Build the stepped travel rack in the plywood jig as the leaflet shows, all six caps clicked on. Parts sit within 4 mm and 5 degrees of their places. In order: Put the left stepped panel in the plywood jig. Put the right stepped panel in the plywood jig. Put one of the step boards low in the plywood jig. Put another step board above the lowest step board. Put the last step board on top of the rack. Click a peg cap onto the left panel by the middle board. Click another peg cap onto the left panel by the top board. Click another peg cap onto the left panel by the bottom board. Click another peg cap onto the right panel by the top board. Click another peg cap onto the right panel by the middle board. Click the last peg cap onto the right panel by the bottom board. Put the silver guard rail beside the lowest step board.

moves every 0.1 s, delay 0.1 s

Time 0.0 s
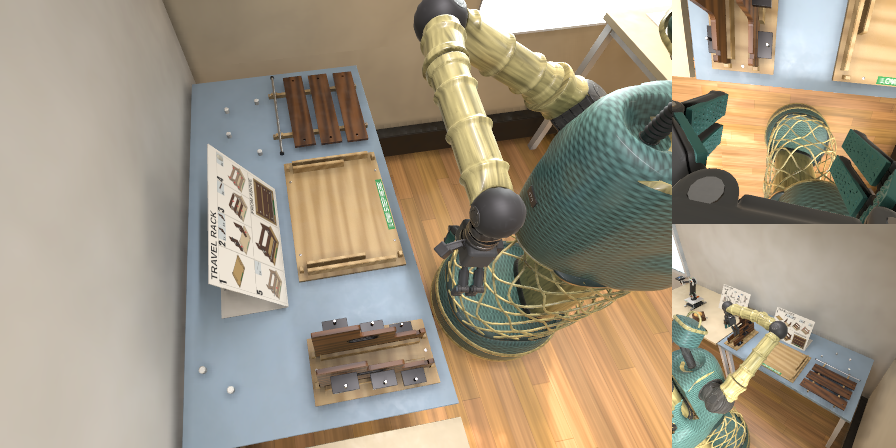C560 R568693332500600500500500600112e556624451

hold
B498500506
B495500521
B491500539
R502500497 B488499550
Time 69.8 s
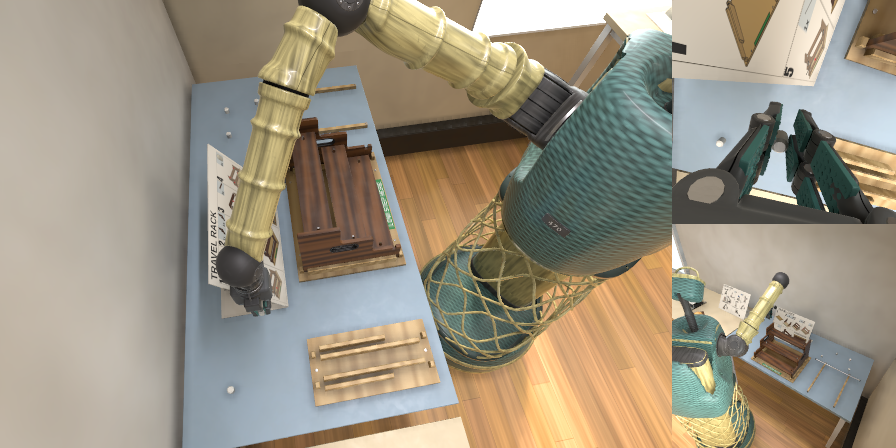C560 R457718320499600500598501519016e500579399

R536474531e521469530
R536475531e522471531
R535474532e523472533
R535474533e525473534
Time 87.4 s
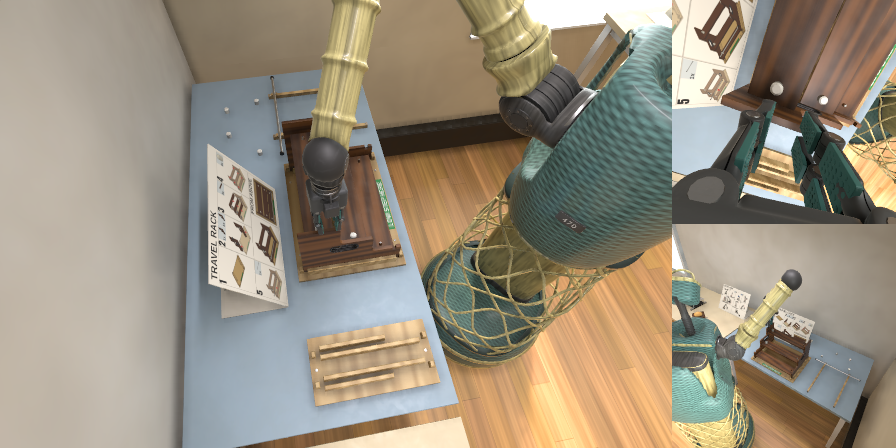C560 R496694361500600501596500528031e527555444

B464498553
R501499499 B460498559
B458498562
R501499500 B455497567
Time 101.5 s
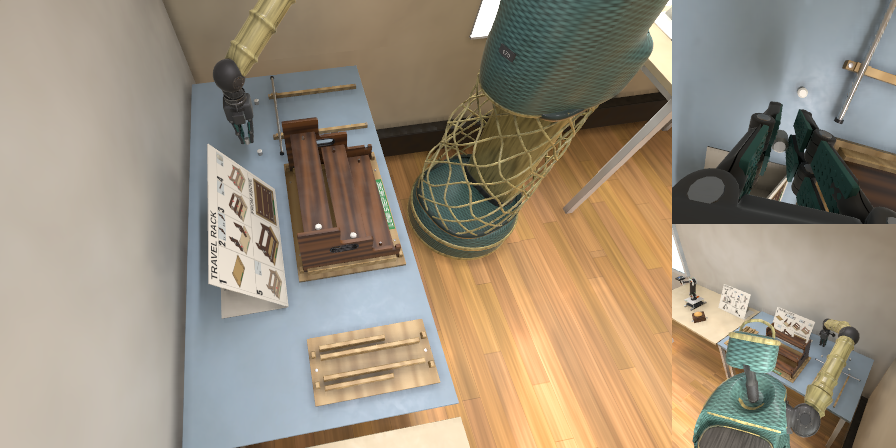C560 R426730463500600501598500519017e501614537

R534476465e512476485
R535475465e513475484
R535475465e513477483
R536475466e514477484
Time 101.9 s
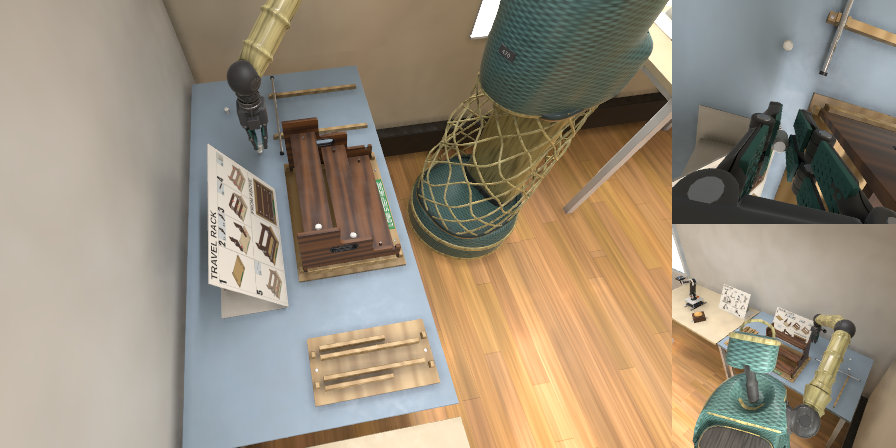C560 R441720448500600501598500519017e506603530

R536476467e515478484
R536476467e515479484
R537478468e515481483
R537483468e515484482
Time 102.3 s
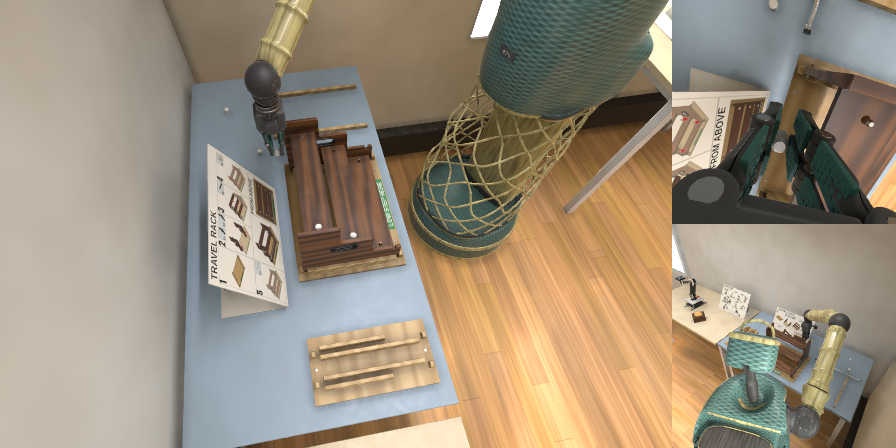C560 R456710434500600501598500519017e512593523

R537491469e514488481
R539496467e514491478
R541499467e515492477
R543500467e517493476
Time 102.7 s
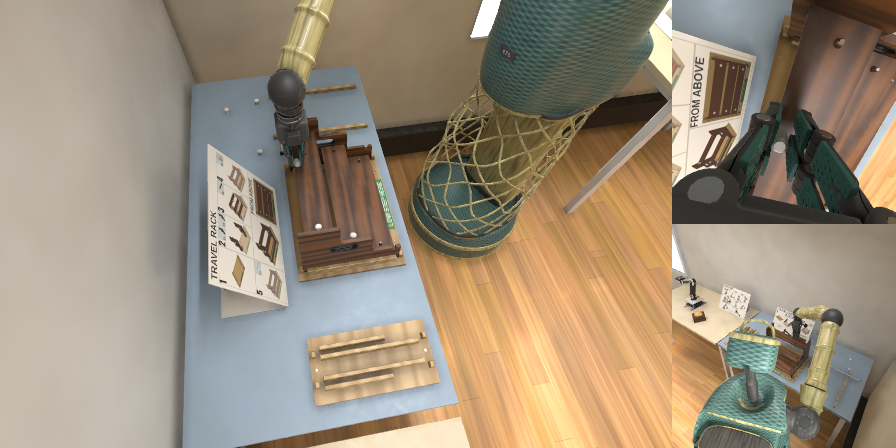C560 R473706420500600501598500519017e519587514

R544499467e512498481
R545500468e507502484
R543501469e509501482
R542506470e513501477
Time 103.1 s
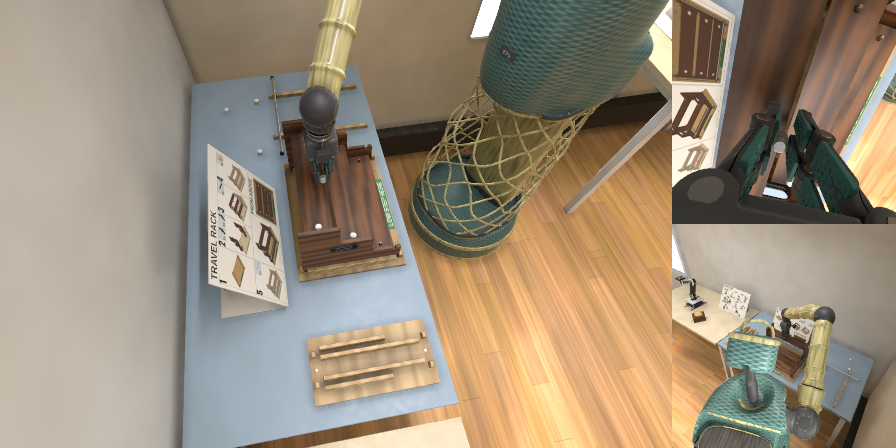C560 R492706407500600501598500519017e524586505

R541513472e515503474
R540522474e514507473
R538528476e513511472
R537531477e513514472
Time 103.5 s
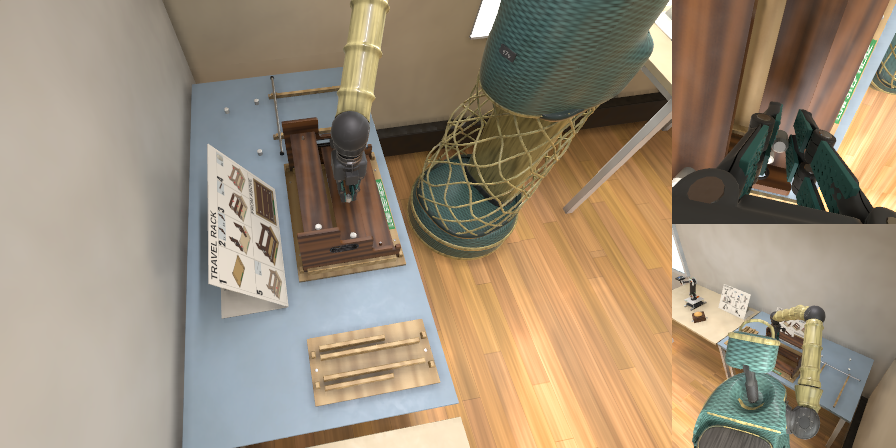C560 R509713395500600501598500519017e531588494

R537531477
R536530478e504523479
R535531480
R527535485
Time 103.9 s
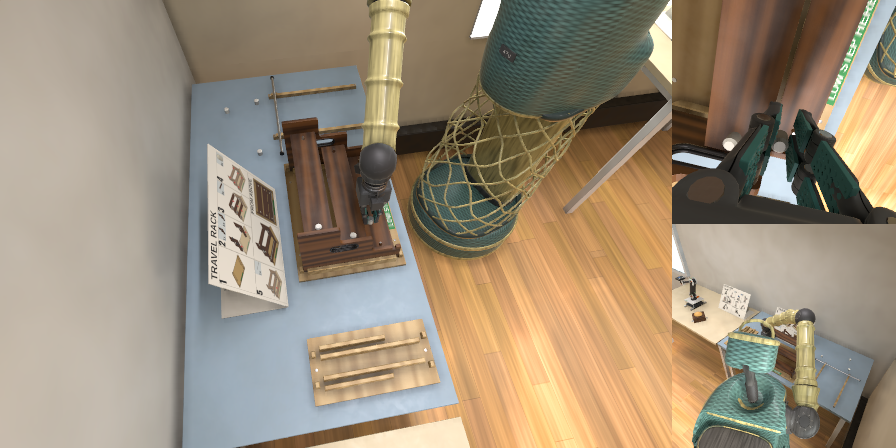C560 R525726385500600501598500519017e535596482

R521537489e501527484
R515531492e494527493
R509521495499500500500
R504511498
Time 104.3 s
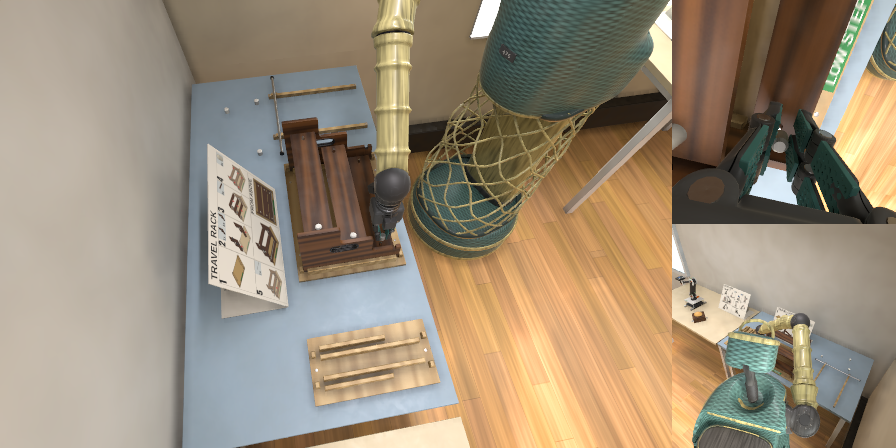C560 R533740381500600501598500519017e535607475

hold
hold
hold
hold
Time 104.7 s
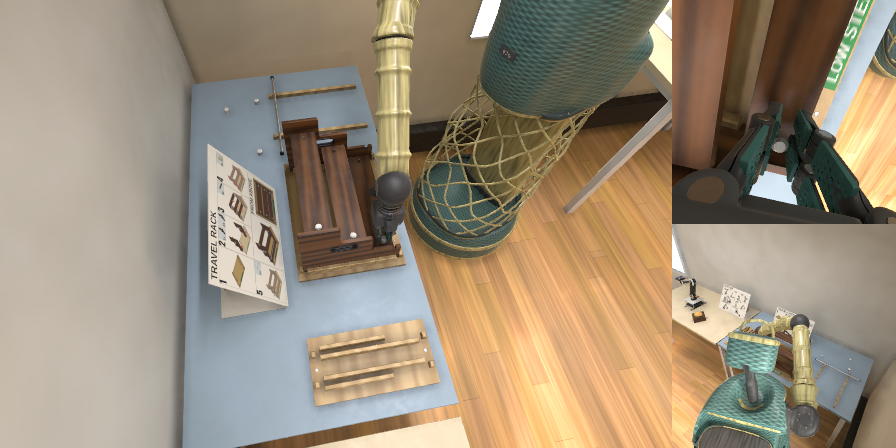C560 R534742380500600500598500519017e535609474

hold
hold
R499500501
hold
R500500500
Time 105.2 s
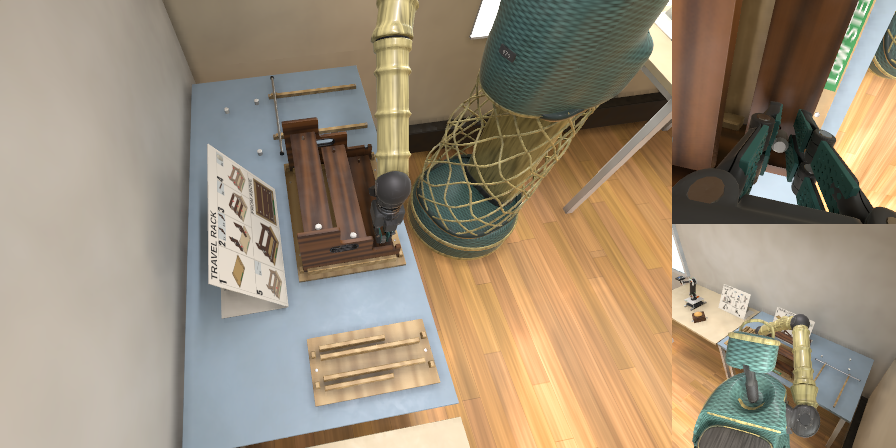C560 R534742381500600501598500519017e535609474

hold
hold
R498504500
R496508499
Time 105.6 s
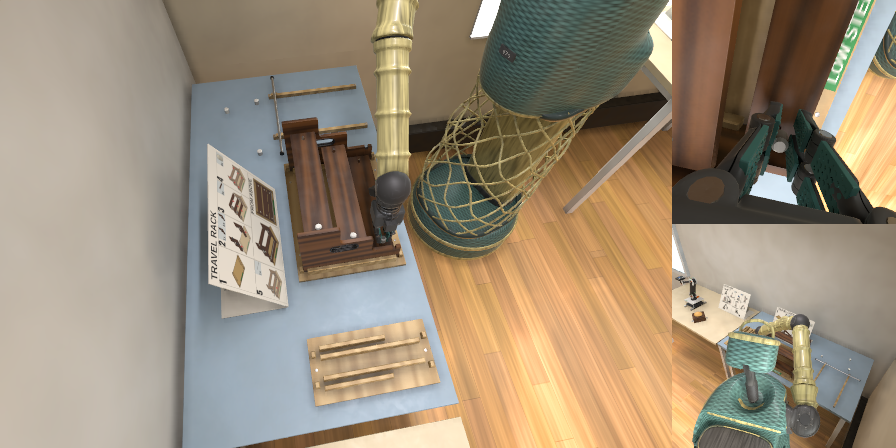C560 R534742380500600500598500519017e535609474

R497511499
R499511500
R501509500
R500507500
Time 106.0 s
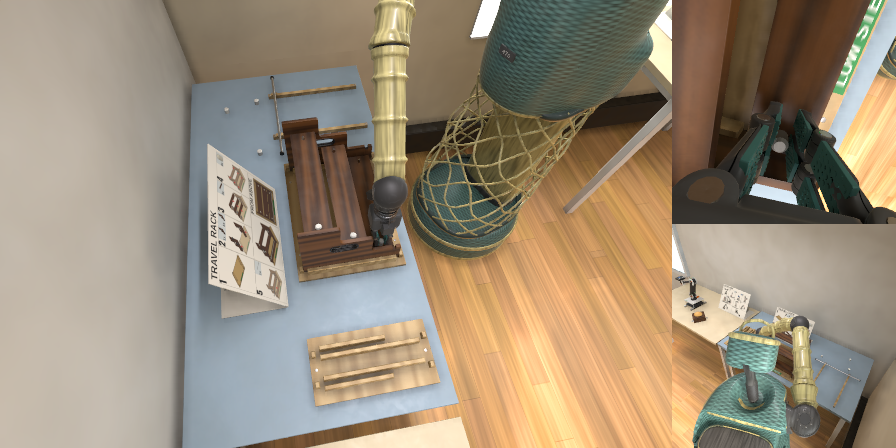C560 R533747380500600501598500519017e534613474

R500506500
R500506500
R500507500
R501505500
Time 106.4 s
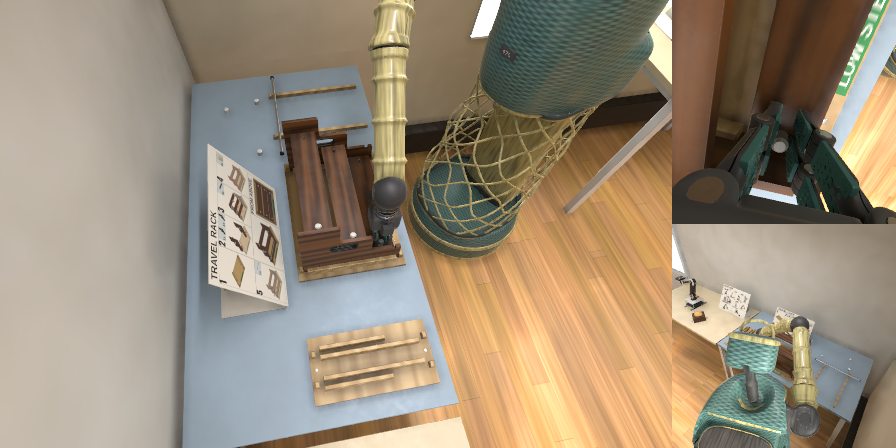C560 R533748380500600500598500519017e534614473

R501502500
R501499500
R501498500
hold
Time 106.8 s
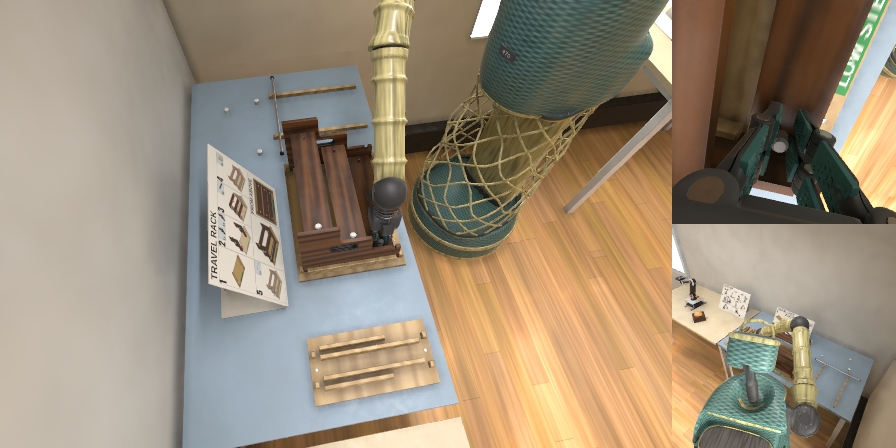C560 R533748380500600500598500519017e534614474

hold
R500498500500500500513
hold
hold
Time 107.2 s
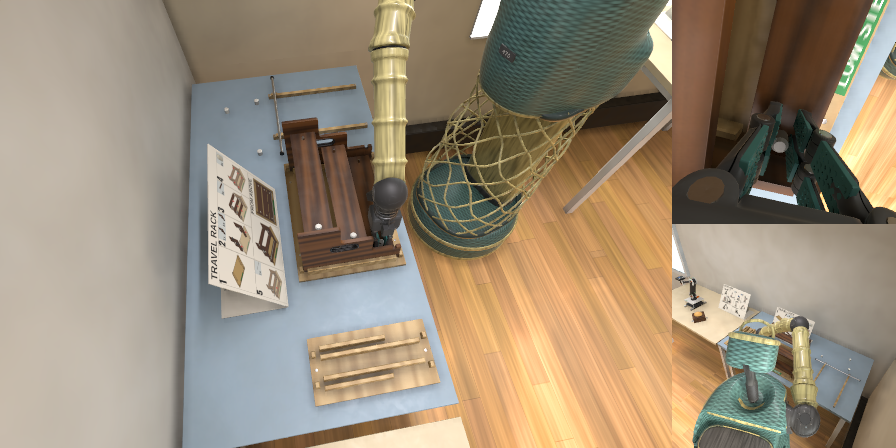C560 R533748380500600501598500519020e534614473

hold
hold
hold
R500490500
R499479501
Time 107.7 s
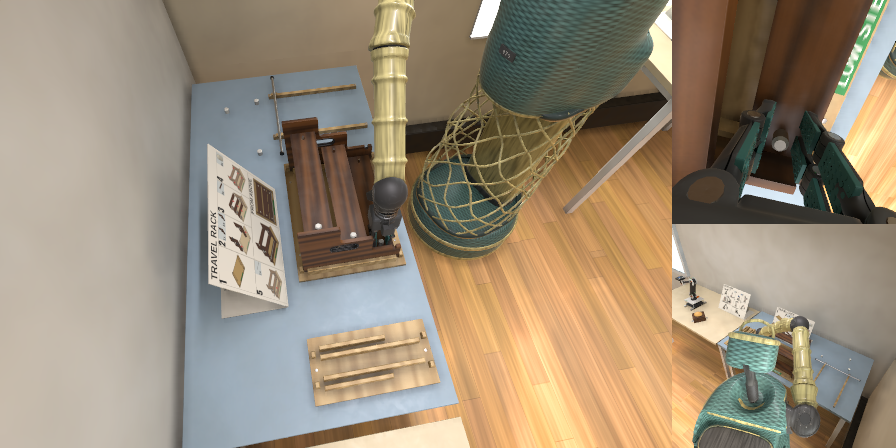C560 R533748380500600501598500519030e534614473

R494465504e500476510
R488459508
R481458511
R475464514
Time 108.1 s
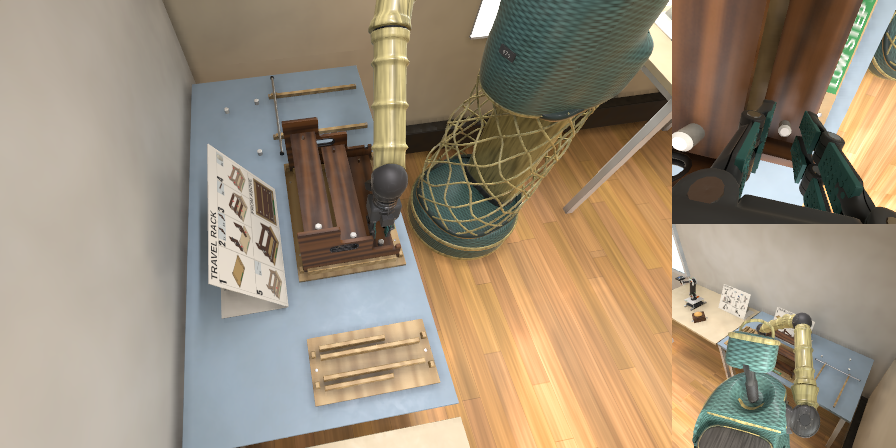C560 R530734382500600500598500519030e534604478

R468467518
R464468520e488484527
R463468521e489484527
R463468520500500500503
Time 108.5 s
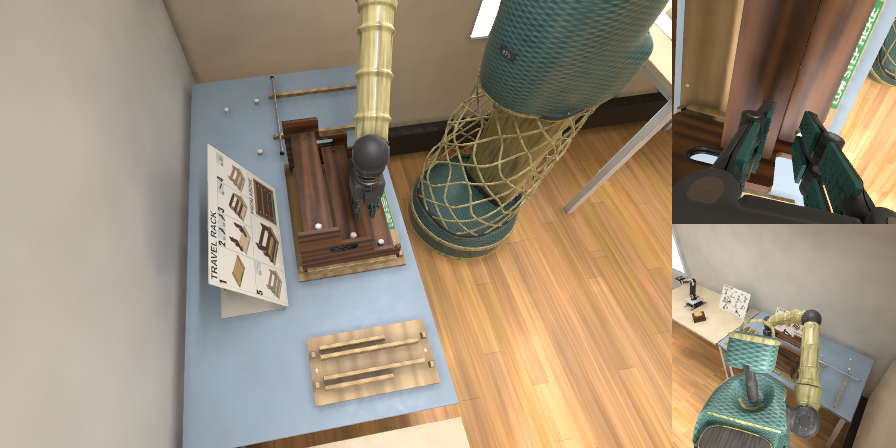C560 R517720389500600500598500519030e528596490

R462473520
R462481521
R459490523501500500500
R456497525e486505520
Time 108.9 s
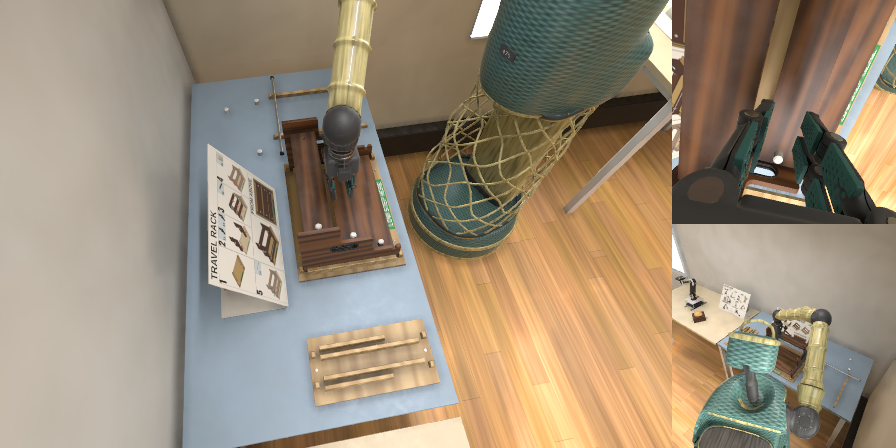C560 R501708398500600500598500519033e523593501

R454500527e486507520
R453500528e486508522
R454500529500500500503e486509522
R456500531
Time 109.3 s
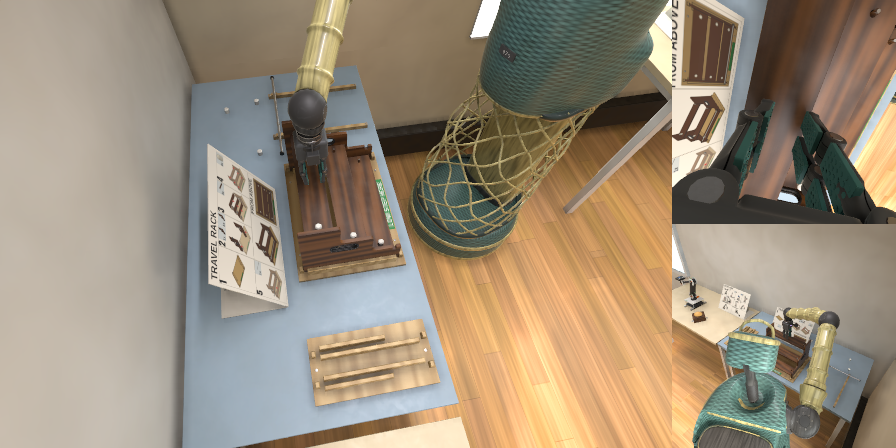C560 R481707409500600501598500519033e516596511

R457500532
R458501533
R463507531
R469514529
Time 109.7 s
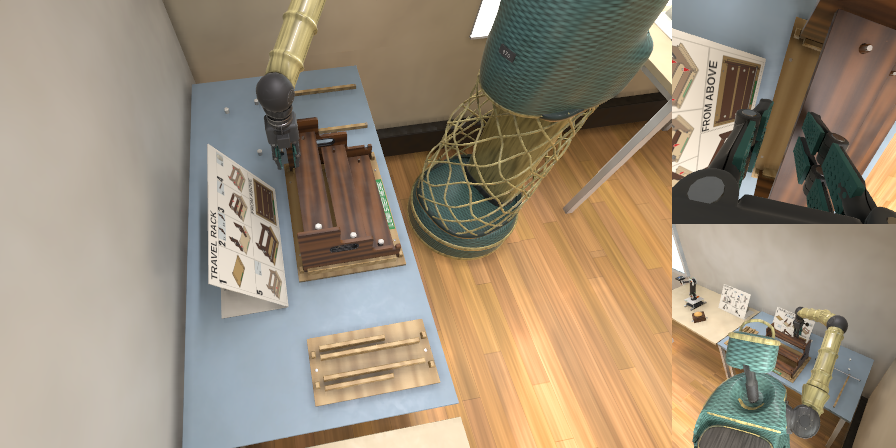C560 R462707423501600500598499519036e510600521

R472524528e491514513
R473532529
R475536530
R475536532
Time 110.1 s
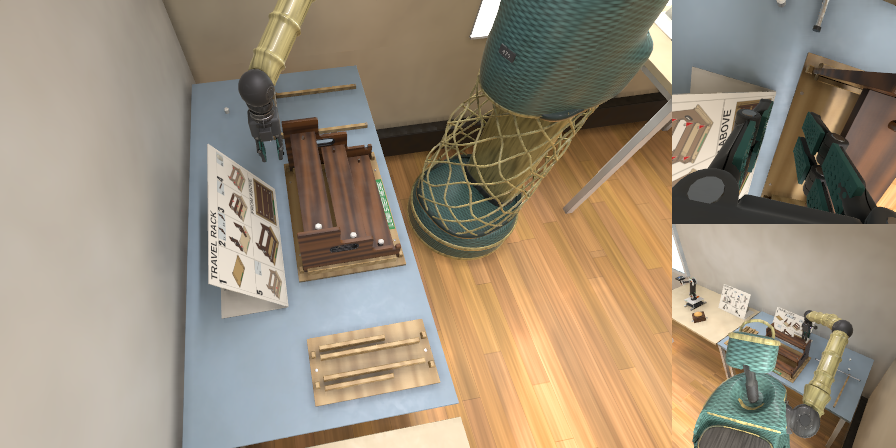C560 R449717435501600501598499519036e505607528

R477536534500500501500
R479535534
R480535535e491520516
R482536536e492520517
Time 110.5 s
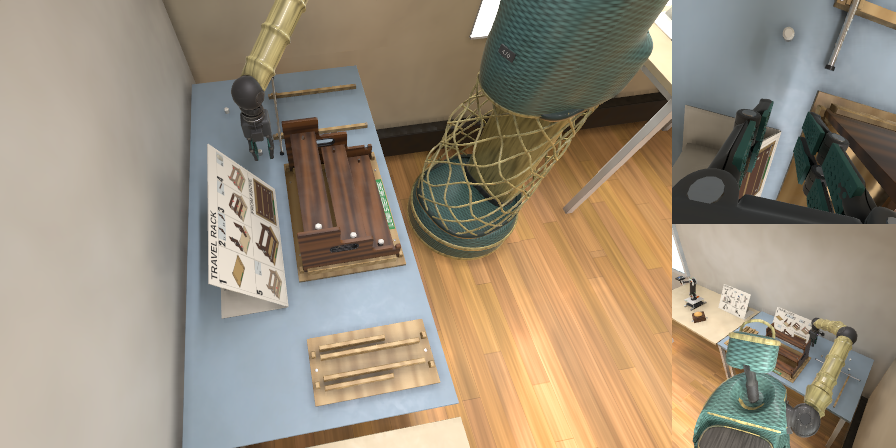C560 R439733449500600501598500519036e501617535

R484534535e493518515
R487532533e494518516
R490523525
R494516518
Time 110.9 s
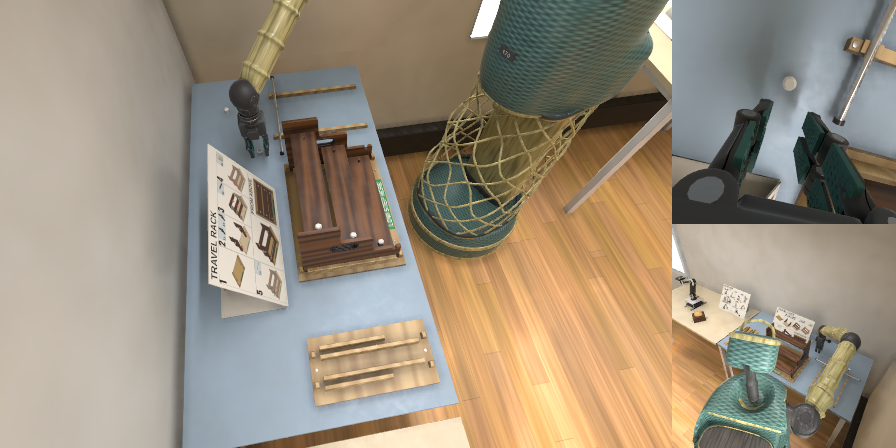C560 R432748464500600500598500519036e498625542

R497506509
hold
hold
R500500499
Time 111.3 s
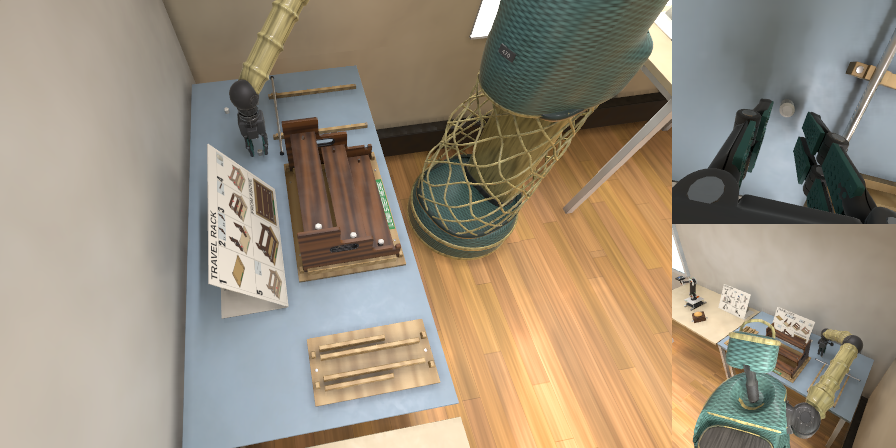C560 R430752469500600500598500519036e497628545

R500501500
R500508500
R501514500
R501517499
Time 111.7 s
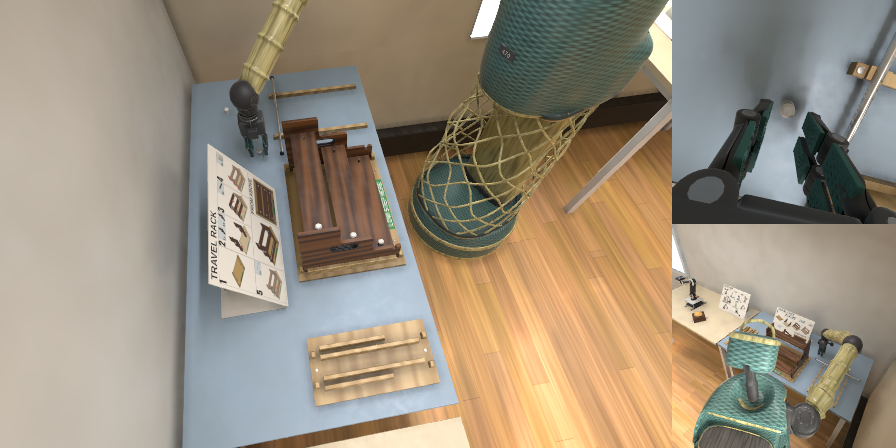C560 R430753469500600500598500519036e497629545

R500515499
R501509499
R501503500
hold
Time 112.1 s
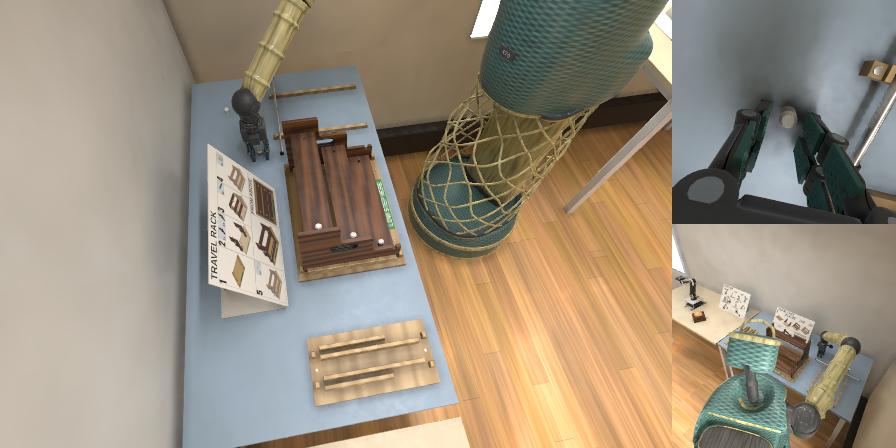C560 R430760469500600501598500519036e496633543

R500499500500500500471
hold
hold
hold
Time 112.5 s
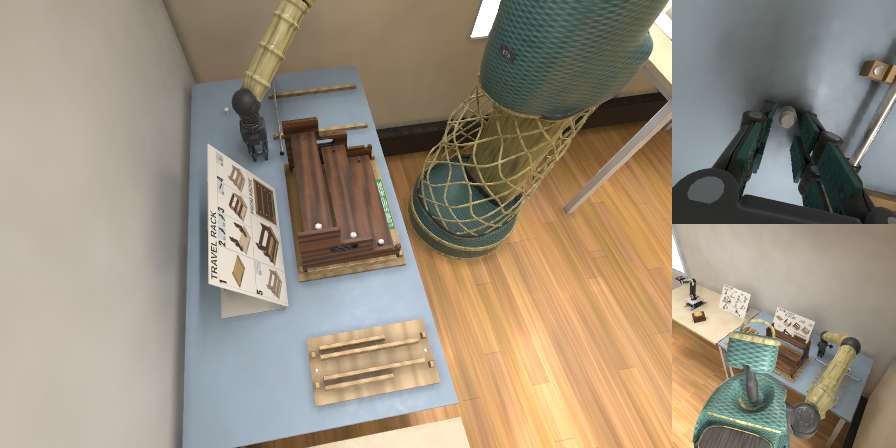C560 R430760469500600501598500519017e496633543

hold
hold
R501489498
R502478495
R505467485
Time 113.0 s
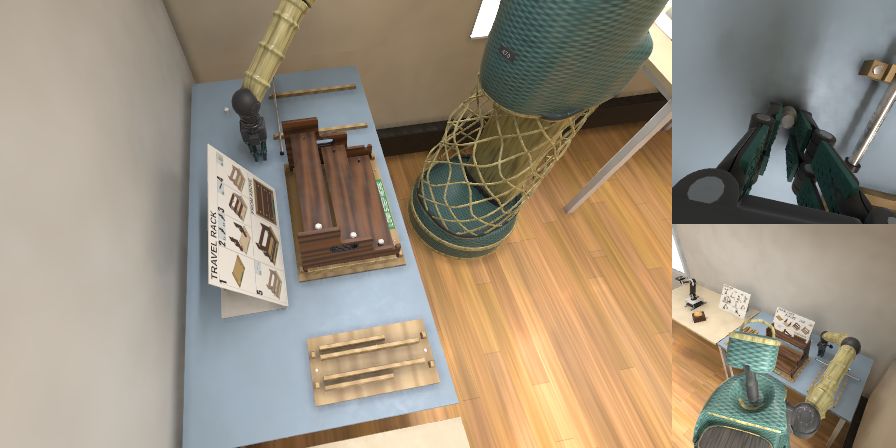C560 R430758469500600500598500519017e496632544

R509463474e506477487
R512460466
R515459464
R518458465
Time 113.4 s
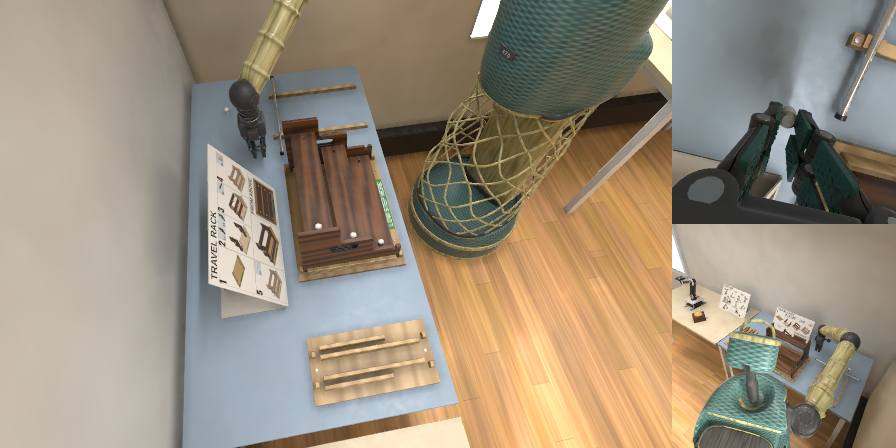C560 R433743459500600500598500519017e498623540

R520458468
R523459470
R527459474e512468489
R532458479e513465494
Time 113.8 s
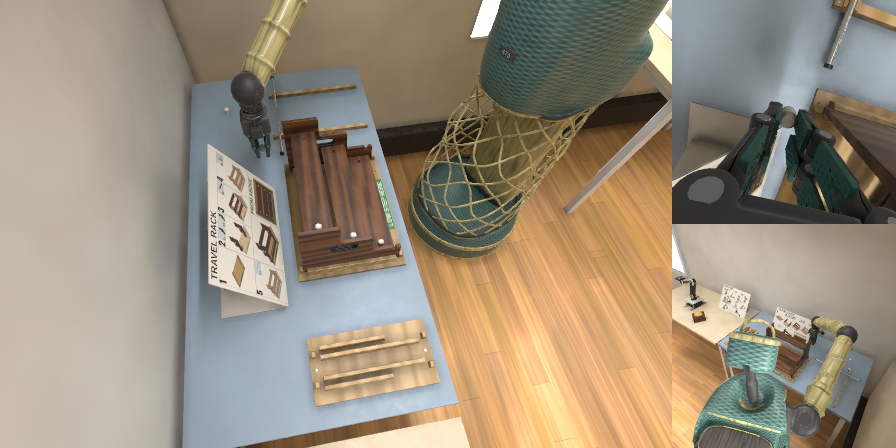C560 R442726446500600501598500519017e502612534

R536459485
R538461493
R539466500
R539480507
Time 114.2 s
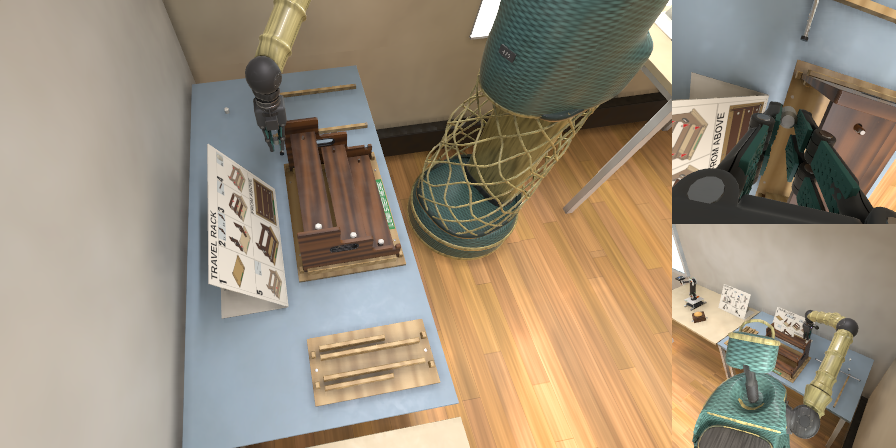C560 R457708439499600501598501519017e508597534

R537495510e508478512
R529505510
R521509508
R511507506
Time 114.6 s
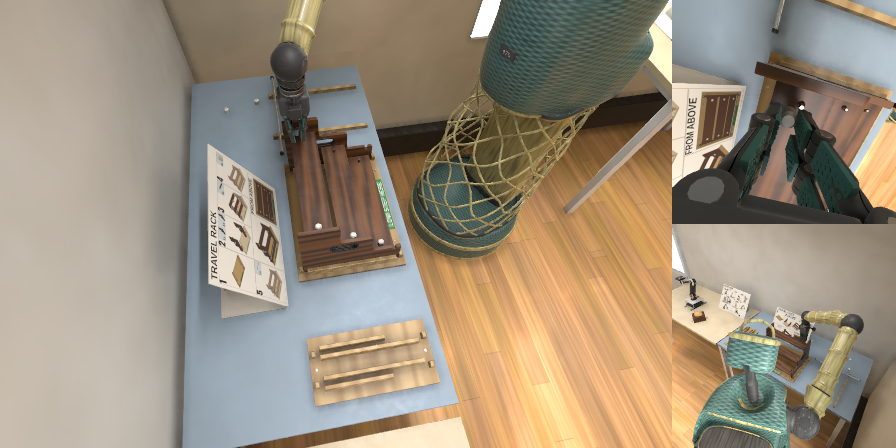C560 R472704442499600500598501519017e512586539

hold
R500500500
hold
hold
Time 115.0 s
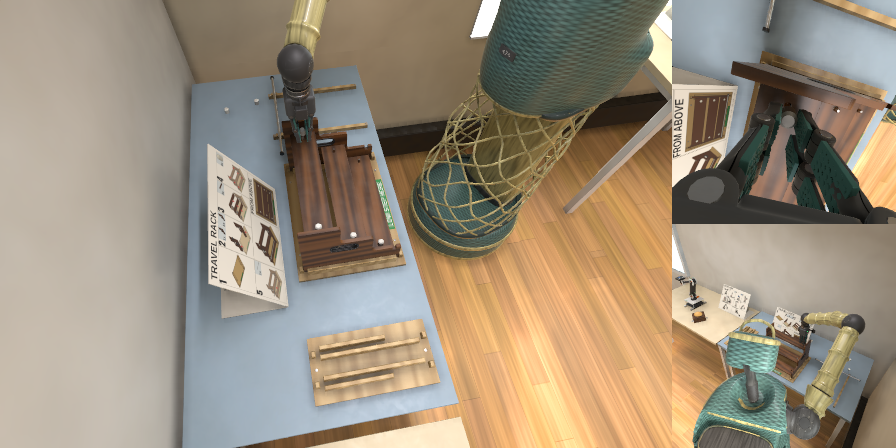C560 R474705444500600501598500519017e512586540

R500499500
R500502501
R500507501
R500510501501500500500
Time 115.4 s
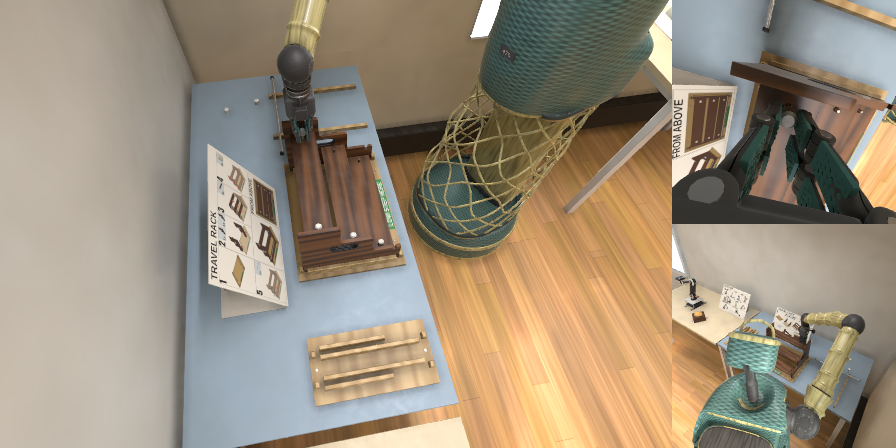C560 R474706444500600501598500519017e511586540

R500511500
R500510499
R500508500
R500506500
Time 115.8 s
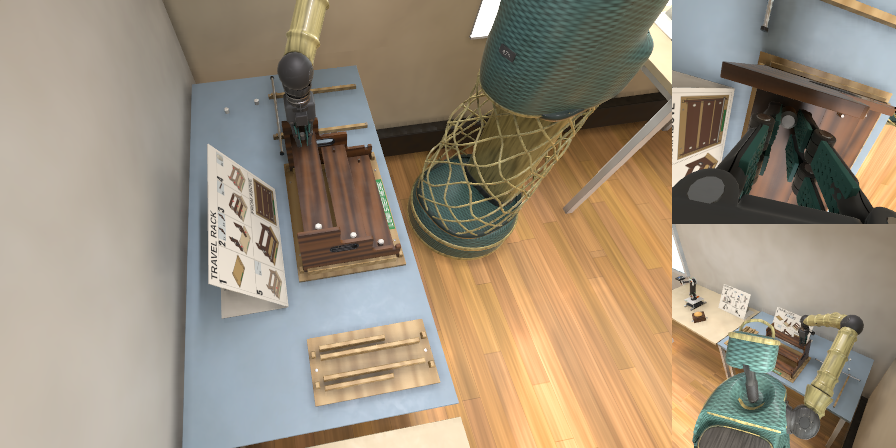C560 R474711444500600502598500519017e510589539

R501506500
R501507500
R500507501500500500500
R500504501
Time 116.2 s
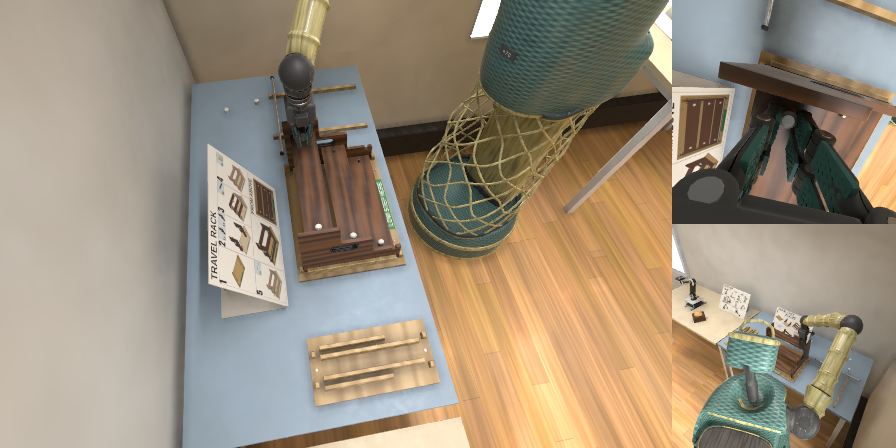C560 R474711444499600502598500519017e510589538

R500500501
R500499501
hold
hold
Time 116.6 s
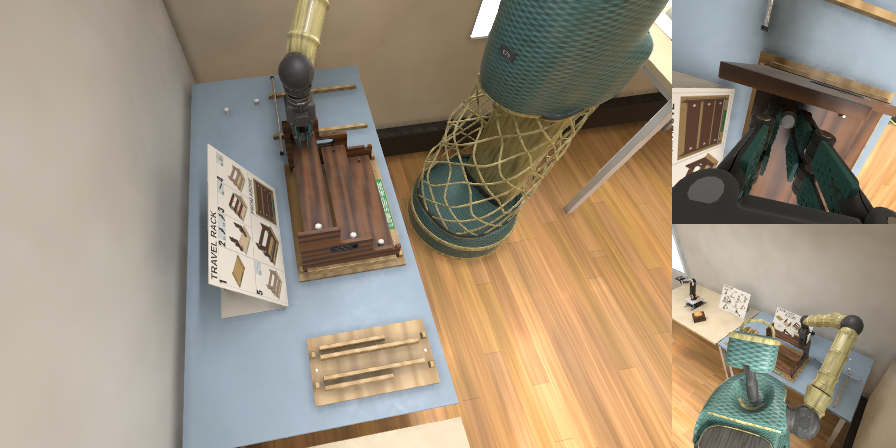C560 R474711444500600501598500519017e510589539

hold
R500499500500500500513
hold
hold
hold
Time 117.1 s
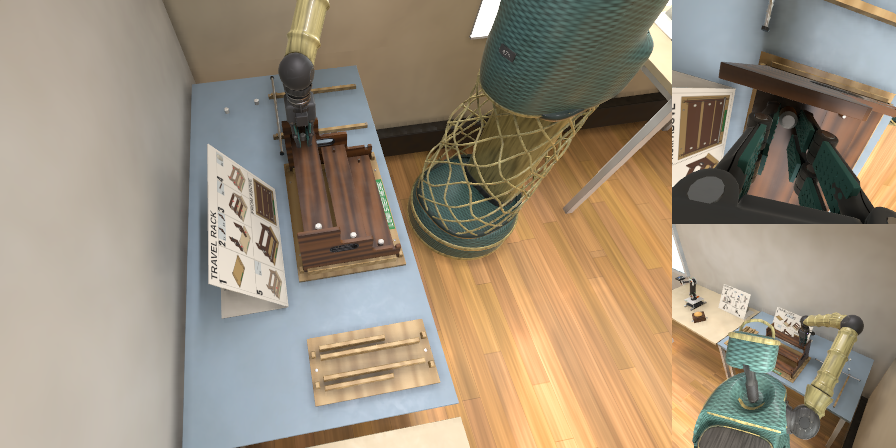C560 R474711444499600501598500519028e510589539

hold
hold
R501490500
R500479501
R494470506e506487510
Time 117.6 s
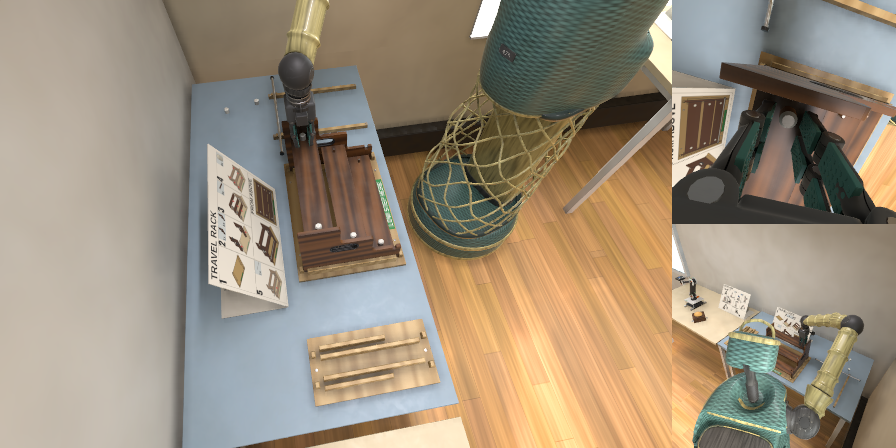C560 R474710444500600501598500519030e511588539

R487469513e505488515
R478475521e500494521
R470484528e496500524
R466493533e494505524
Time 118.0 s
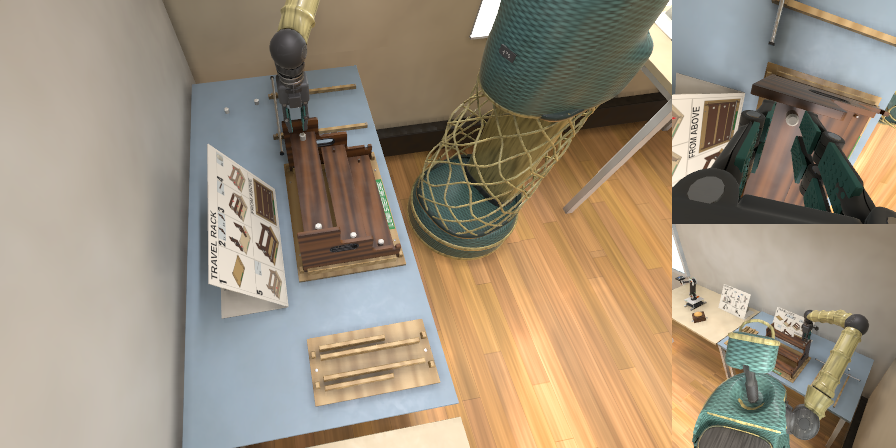C560 R469697449499600501598501519030e512583546

R464498534500500500503e493509523
R466507532500500500503e492513520
R468515529
R470524529
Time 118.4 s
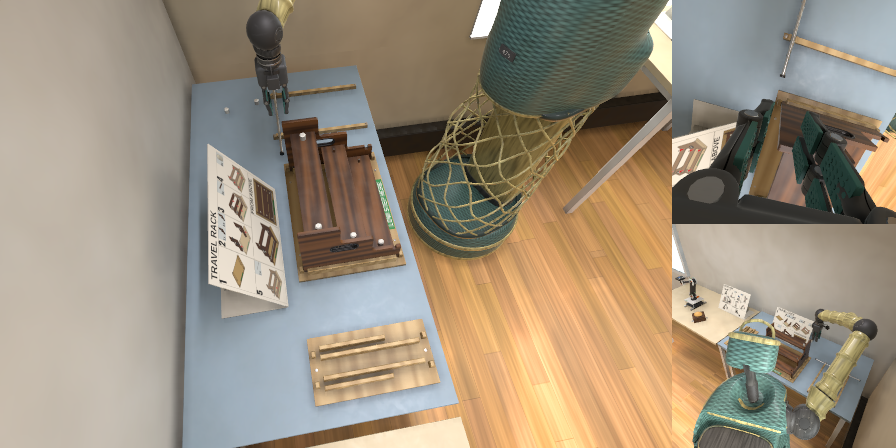C560 R454697463500600501598500519033e509587556

R469528530
R469529530
R468529530
R468529529500500500503e491523507
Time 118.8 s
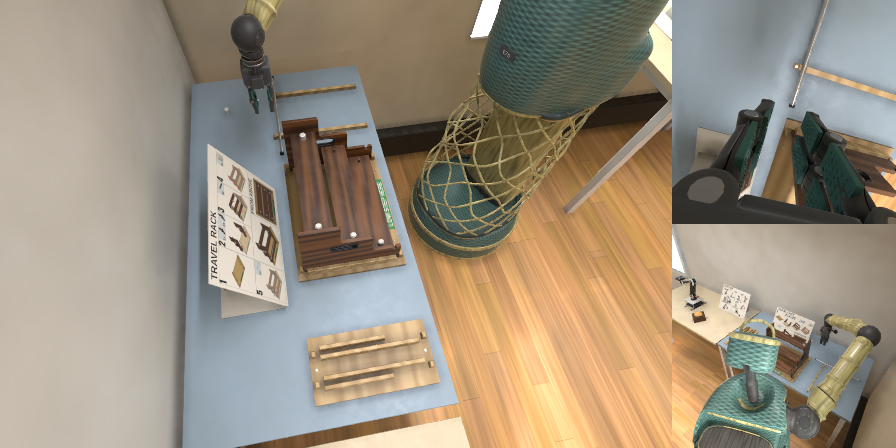C560 R440708476500600501598500519033e505597563

R468529530
R468528531
R468529531
R468529531
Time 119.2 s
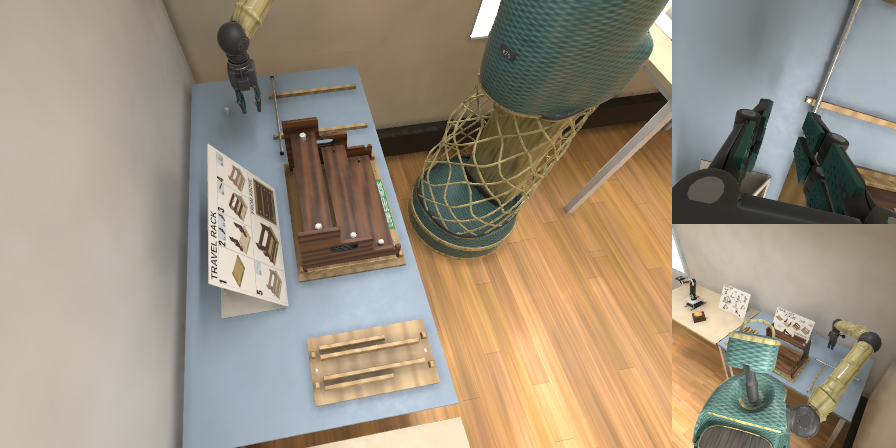C560 R426721489501600501598499519036e500608566

R469529530
R469528529
R468528530
R468529530
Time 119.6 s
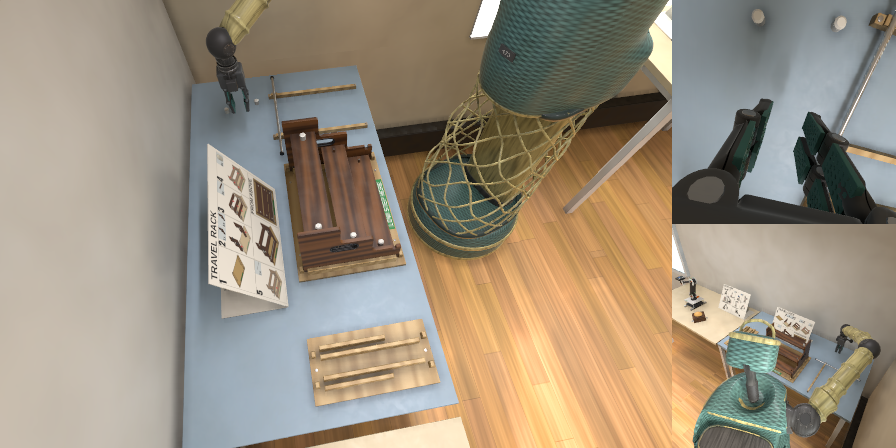C560 R412733502501600501598499519036e497622568

R468529530e496533495
R470528529
R472525526
R479519520
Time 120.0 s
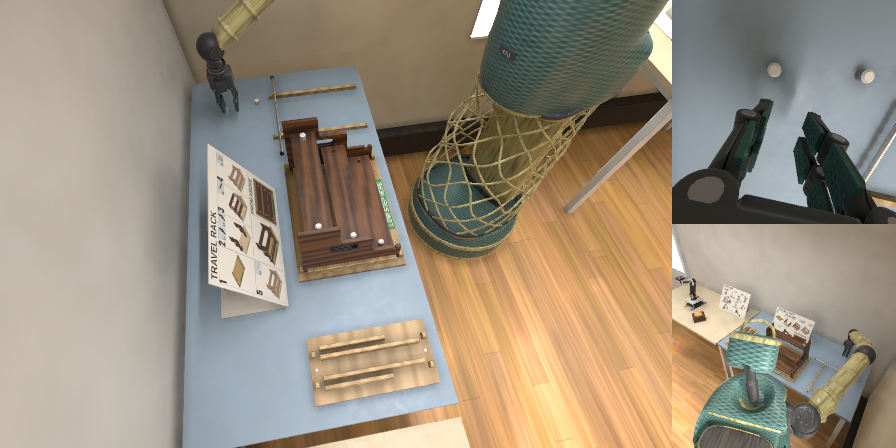C560 R398746515501600500598499519036e495637566

R485512513
R493505505
hold
R501499499
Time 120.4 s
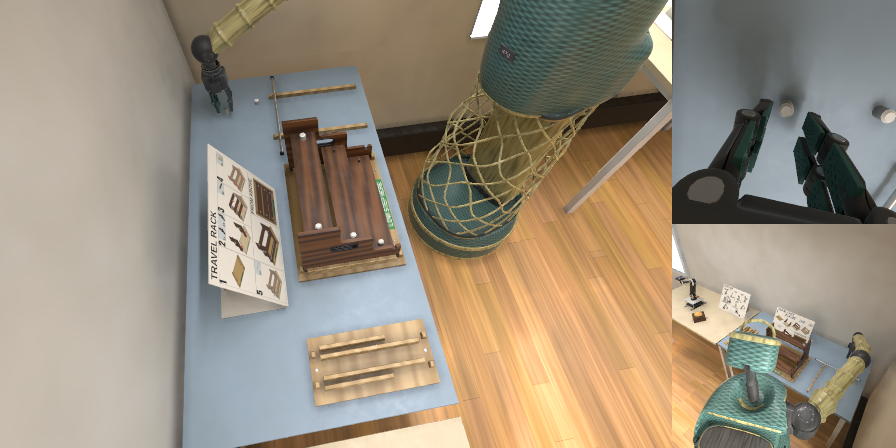C560 R391752522501600500598499519036e494647563

hold
R500501500
R500507499
R501514498
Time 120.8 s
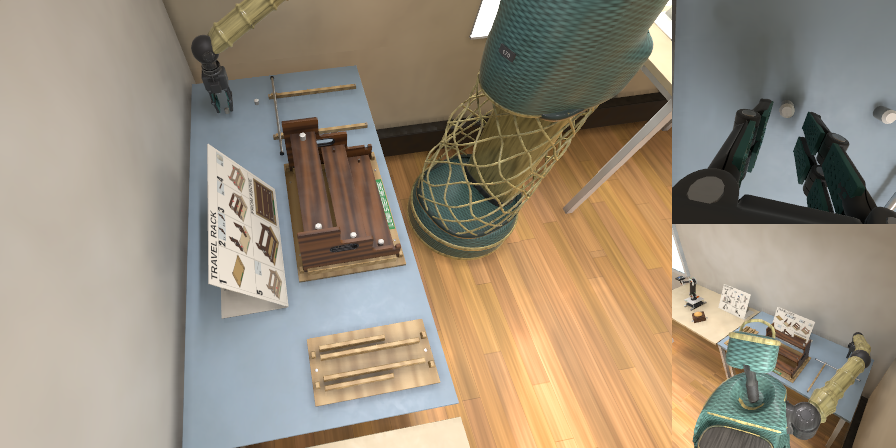C560 R391752522500600501598499519036e494647563

R501517499
R500514500
R501509501
R501502500500500501500
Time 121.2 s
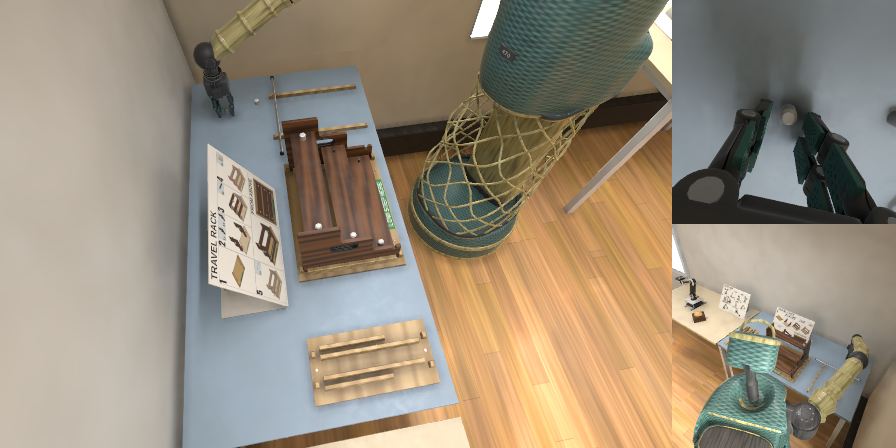C560 R391759522501600501598499519036e494653561

hold
R500498500500500500471
hold
R500500499
